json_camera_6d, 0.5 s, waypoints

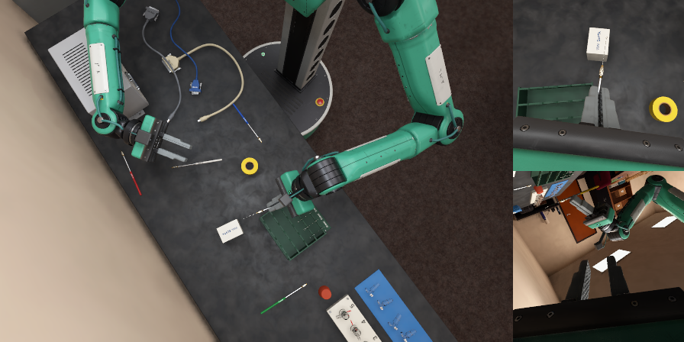R -186 -48 736, 93 36 -6, 36 -93 -3, 24. L 46 99 812, -55 43 72, -38 -89 24, 3. Camera 951, 0 -16 -99
{"right": {"position": [-0.186, -0.048, 0.736], "rotation": [0.065, -0.007, 0.998, 0.360, -0.932, -0.030], "gripper": 0.024}, "left": {"position": [0.046, 0.099, 0.812], "rotation": [-0.741, 0.144, -0.656, -0.383, -0.893, 0.236], "gripper": 0.003}}

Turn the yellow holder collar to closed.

{"right": {"position": [-0.186, -0.048, 0.736], "rotation": [0.064, -0.002, 0.998, 0.362, -0.932, -0.025], "gripper": 0.024}, "left": {"position": [0.059, 0.126, 0.864], "rotation": [-0.663, 0.351, -0.661, -0.566, -0.813, 0.136], "gripper": 0.000}}
